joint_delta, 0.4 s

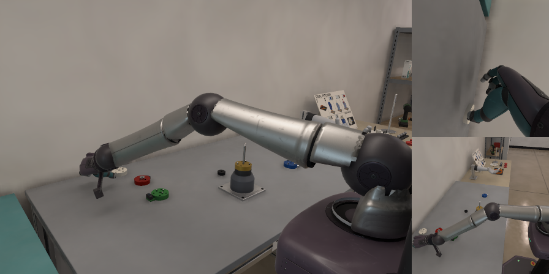R joints -15 84 12 35 86 -25 -152, 869 161 40, 52 -60 -61, 75 66 0, 52, tips 15 1 124, 15 92 125, 6 43 74, -10 40 66, -21 39 60. Torso joints 705. Base. Camera -103 546 500, 71 -64 -30, -67 -75 3

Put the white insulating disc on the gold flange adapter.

R492466405573398533655499t500500500i500500500m500500499r500500500l499500500 B500500500
